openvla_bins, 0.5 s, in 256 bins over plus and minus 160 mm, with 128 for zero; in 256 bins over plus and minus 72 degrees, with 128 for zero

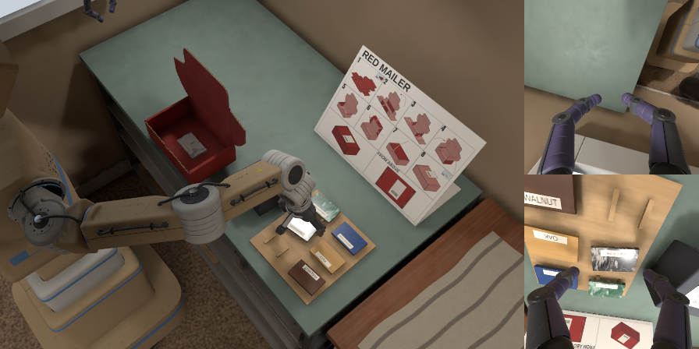R 105 120 1295, 13 39 91, -78 -53 34, 96, tips 0 -57 146, 0 56 147. L -468 -483 1483, 11 52 85, -56 74 -38, 30, tips 0 23 146, 0 -23 147. Base. Camera 1985, 0 -53 -84

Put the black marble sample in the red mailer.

128 139 156 128 128 129 195 128 128 128 128 128 128 128 128 128 128 128 128 59 128 128 128 128 128 128 128 128 128
